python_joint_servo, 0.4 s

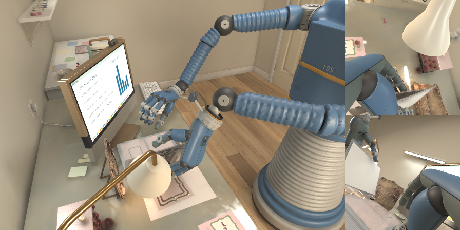R joints 90 25 23 60 -72 55 17, 942 -249 89, 63 43 -64, 52 38 76, 60, tips 27 32 198, 37 118 200, 7 118 200, -22 119 194. L joints 75 19 107 62 47 63 -24, 1014 108 209, 65 -59 -47, -16 -71 68, 46, tips 26 -39 198, 37 -110 200, 7 -111 199, -22 -112 194. Torso joints 273. Camera 1159 733 815, -26 -79 -56, -94 33 -3
right.servo_j([1.568, 0.438, 0.403, 1.056, -1.265, 0.958, 0.296])
right.gripper.move(0.060)
right.move_thumb(0.027, 0.032, 0.198)
right.move_index(0.037, 0.118, 0.200)
right.move_middle(0.007, 0.118, 0.200)
right.move_ring(-0.022, 0.119, 0.194)
left.servo_j([1.307, 0.332, 1.872, 1.082, 0.820, 1.096, -0.414])
left.gripper.move(0.046)
left.move_thumb(0.026, -0.039, 0.198)
left.move_index(0.037, -0.110, 0.200)
left.move_middle(0.007, -0.111, 0.199)
left.move_ring(-0.022, -0.112, 0.194)
torso.move(0.273)

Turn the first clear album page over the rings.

right.servo_j([1.556, 0.433, 0.410, 1.048, -1.259, 0.965, 0.298])
right.move_index(0.037, 0.118, 0.199)
left.servo_j([1.156, 0.445, 1.906, 1.353, 0.654, 1.269, 0.188])
left.move_thumb(0.027, -0.039, 0.198)
